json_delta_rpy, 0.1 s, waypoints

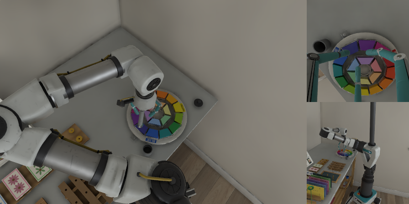R 44 -482 86, 0 1 -100, -47 -88 -1, 47, tips 0 -30 199, 26 14 199, -26 15 199. Base. Camera 151 -191 818, -20 -42 -88, -95 30 7

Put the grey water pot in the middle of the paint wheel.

{"arm": {"rotation": {"roll": 0.1, "pitch": 0.3, "yaw": -0.4}, "thumb": {"thumb_x": 0.0, "thumb_y": -0.1, "thumb_z": 0.0}, "index": {"index_x": 0.4, "index_y": 0.0, "index_z": 0.9}, "middle": {"middle_x": -1.1, "middle_y": 0.4, "middle_z": 0.3}}, "base": {"forward": 6.7, "left": 51.4, "turn_left": 0.0}}
